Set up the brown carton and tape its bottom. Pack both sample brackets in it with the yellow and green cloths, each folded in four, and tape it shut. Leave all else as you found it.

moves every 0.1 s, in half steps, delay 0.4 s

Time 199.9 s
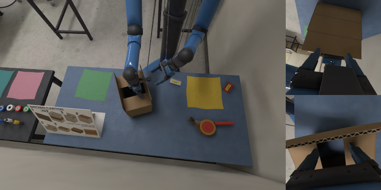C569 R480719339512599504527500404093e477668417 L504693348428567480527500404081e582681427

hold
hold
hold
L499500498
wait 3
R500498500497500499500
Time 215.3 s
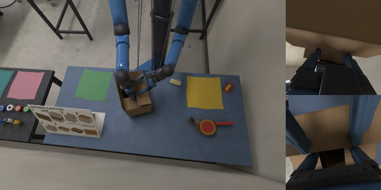C569 R467721337508600503528500404094e457664415 L475709339414546476527500404081e553681428

R522502496 L521502496 B503492498
R518502496 L516502496 B503494498
R514500497 L513502498 B502495499
R510500497 L508502498500498500500 B501496499
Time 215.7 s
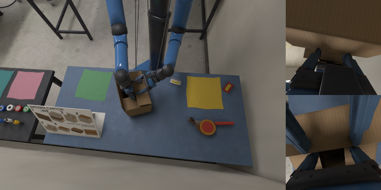C569 R467721337508600502528500404093e454663415 L475709339414546476527500404081e546680430

R508502498 L505504497
hold
hold
R502500499500500500500 L502500499
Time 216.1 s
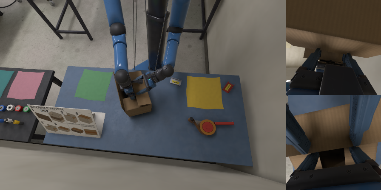C569 R466721337508600502527500404093e452662414 L474709339414545476527500404081e543680431

R499498498
R499496498 L499502498
R496494497
R496490497
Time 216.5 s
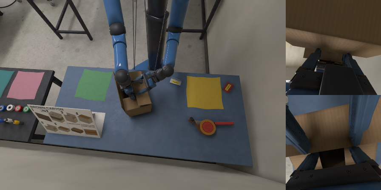C569 R467721337508600502527500404093e451662415 L475709339414545475528500404081e542680431

R495484498499500498500
R492478497498500496500 L499504498
R490472498497500495500 L497506499
R491468500496500493500 L497506499
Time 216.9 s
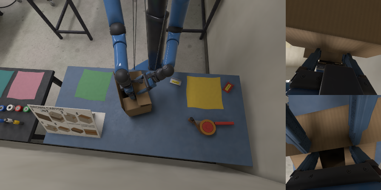C569 R467719337508600502527500404093e451662415 L475708339414545475528500404081e542680431

R491464500496498491500 L497508499
R489462501497498490500 L496508500
R489460501496498488500 L496508500
R490458498496498487500 L496508500501500497500
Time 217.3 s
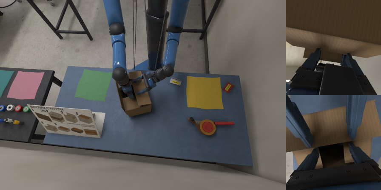C569 R465715336510599501527498404094e450663415 L474709339414545475528500404081e542680431

R489458496496498487500 L496510500
R488456495495498485500 L497510499501500497500
R489456496495498485500 L497510499502500495500
R488458495494498483500 L497512499502500495500
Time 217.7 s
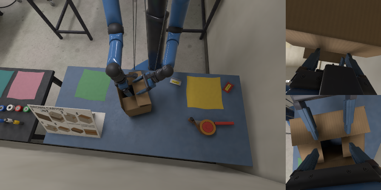C569 R463707337516599498528493404094e448664417 L474709339414545475528500404081e542680431

R486462494496498482500 L497512499502500495500
R482466491500498482500 L497510499502500495500
R476476487504498482500 L498508501
R471486488506496481500 L498508501502500495500
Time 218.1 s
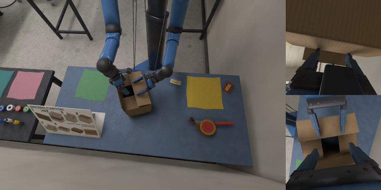C569 R461697336527596494528486405094e444664416 L473711339415547475528500404081e542680431

R466494486511496481500 L498510501
R463500485513496480500 L499508498501500497500
R466502486513496482500 L500508500503500496500
R471506488513498485500 L500506500502500495500
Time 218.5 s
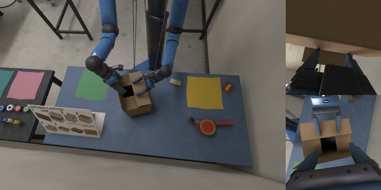C569 R457689334542591493527480406094e439662414 L473712339417549476528500404081e542680430

R480512492513498487500
R488520495514498488500 L500504500501500497500
R491522496515498490500 L500506500503500496500
R494524496516500492500 L500506500502500495500
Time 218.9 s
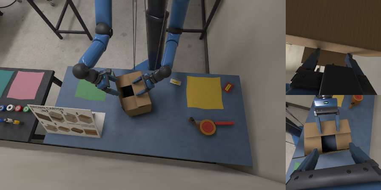C569 R449688332555583502528484405094e432655407 L473713338418552476528500404081e542681429

R496524497515500495500
R497520499512500496500 L500504500501500497500
R497512499507500496500
R497508499505500497500
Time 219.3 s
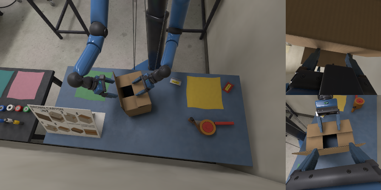C569 R445692330563577512528492404094e427648401 L473713338419554477528500404081e542681429

hold
hold
hold
hold
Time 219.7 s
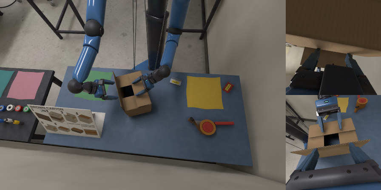C569 R445696330566572519528499404094e425639395 L473714338420555477528500404081e542681429

L501504502
L501506502
L501508502
L500510500
L500510500
L500508500
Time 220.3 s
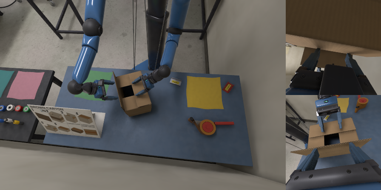C569 R445697330567572519528500404094e425637394 L473714338420555477528500404081e542681429

L501508502
L501508502
L501508502
L501510502
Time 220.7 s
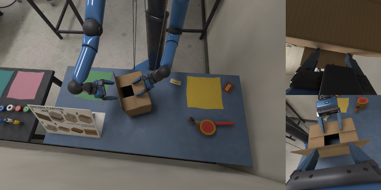C569 R445697330567572519528500404094e425638394 L473715338420555477528500404081e542681429

hold
hold
L500500500
hold
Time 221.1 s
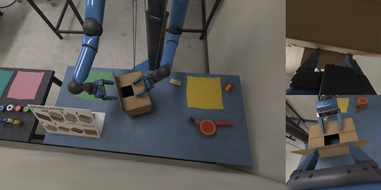C569 R445697330567572519528500404094e425637394 L473715338420555477528500404081e542681429

hold
L500504500
hold
hold
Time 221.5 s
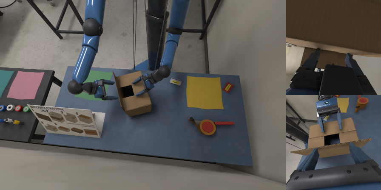C569 R445697330567572519528500404094e425638394 L473715338420555477528500404081e542681429

L501506502
L501508502
L501508502
L501508502
L501510502
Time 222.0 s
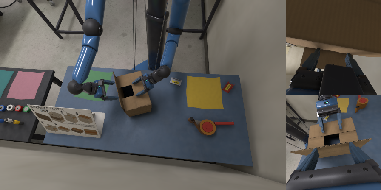C569 R445697330567572519528500404094e425638394 L473715338420555477528500404081e542681429

hold
L500510500
hold
hold
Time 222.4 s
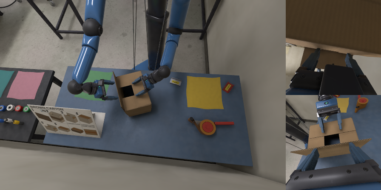C569 R445697330567572519528500404094e425637394 L473715338420555477528500404081e542681429

L501510502
hold
R502500499
L501512502
R505498502
R510498502
R512498501
R511498499
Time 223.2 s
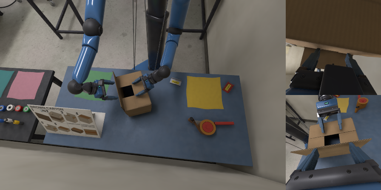C569 R445697330567572519528500404094e425638394 L473715338420555477528500404081e542681429

R510500502
R510502502
R510502502
R511504504 L501510502
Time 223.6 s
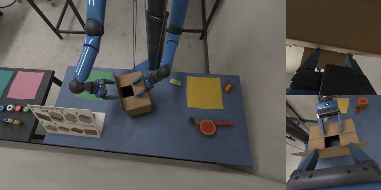C569 R447696331567572519528500404094e426640396 L473715338419554477528500404081e542681429

R513504503
R513506503
R513506503
R511508504
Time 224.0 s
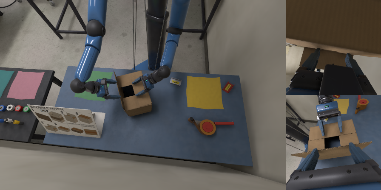C569 R449696331567572519528500404094e427642397 L472715338419554477528500404081e542681429

R511508504
R513510503 L500512500
R513510503
R513510503
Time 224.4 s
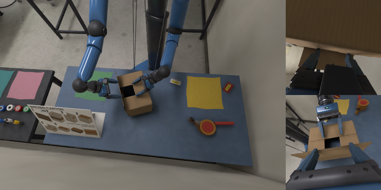C569 R451696332567572519528500404094e429644398 L472715339420555477528500404081e542681429

R513512503
R513512503
R510512502
R508512503
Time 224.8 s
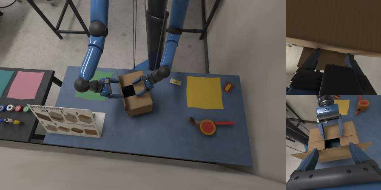C569 R453696333567572519528500404094e430645399 L472715339420555477528500404081e542681429

R507512501
R504512500
hold
hold
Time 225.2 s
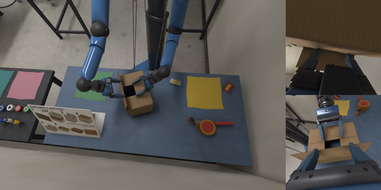C569 R455697333567572519528500404094e431647400 L472715339420555477528500404081e542681429

R502512499
R504514500
R507516501
R509518500
R509520500
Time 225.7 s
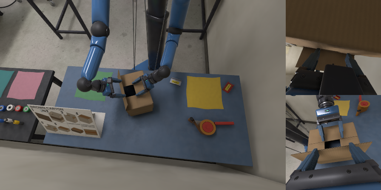C569 R456697333567572519528500404094e431647400 L472715339420555477528500404081e542681429

R509522500
R510522502
R510520502
R509518500
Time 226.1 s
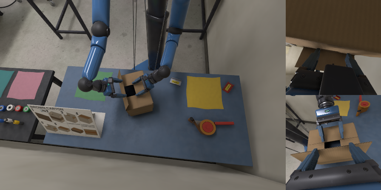C569 R457698334567571519528500404093e432647400 L473715339420555476528500404081e542681429

R507516501
R508514503
R510514502
R510514502
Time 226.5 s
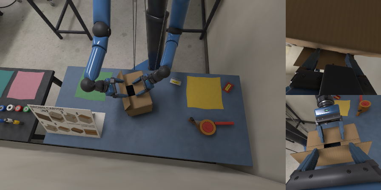C569 R459700334567571519528500404093e433648401 L473715339420554476528500404081e542681429

R510514502499500503500
R510514502
R510514502
R508514503502500499500
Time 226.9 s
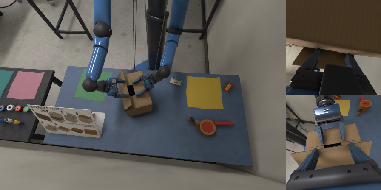C569 R461701335567572519528500404093e434649401 L472715338420554476528500404081e542681429

R507514501
R507514501501500497500
R508516503503500496500
R508516503503500496500
